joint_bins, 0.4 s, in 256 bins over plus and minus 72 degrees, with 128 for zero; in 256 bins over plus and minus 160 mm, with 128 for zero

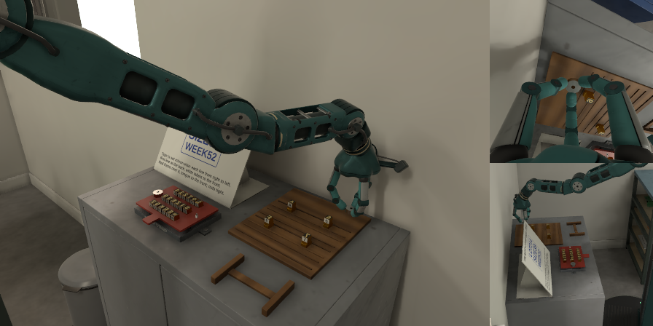R joints 4 52 37 8 -49 167, 701 -33 955, 0 0 -100, -100 -9 0, 21, tips 0 -16 152, 19 11 152, -16 9 151. Torso joints 774. Base. Camera 89 -520 1426, 49 76 -43, 84 -54 0

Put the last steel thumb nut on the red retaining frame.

128 128 127 128 129 128 10 128 128 128 128 128 128 128 128 128 138 128 128 128
